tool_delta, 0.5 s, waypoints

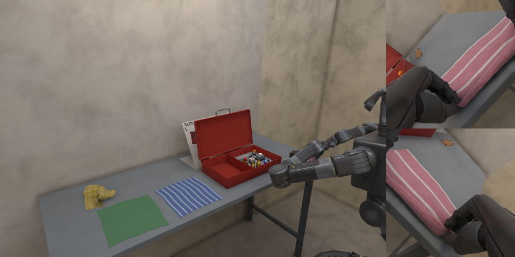R 786 762 1539, -8 99 13, -73 -15 67, 0, tips 14 41 124, 22 52 126, 3 51 125, -13 47 122, -27 49 109. L 622 763 1432, -9 99 13, 32 15 -94, 0, tips 14 -41 125, 24 -50 126, 6 -51 125, -10 -43 56, -22 -42 51. Base. Camera 782, 0 34 94, 100 1 0

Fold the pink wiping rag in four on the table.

R500501478504501500500t503521491i497486494m501495498r500501500l500500500 L500500478496501500500t503481493i497510496m500508496r500500500l501500500 B500500500
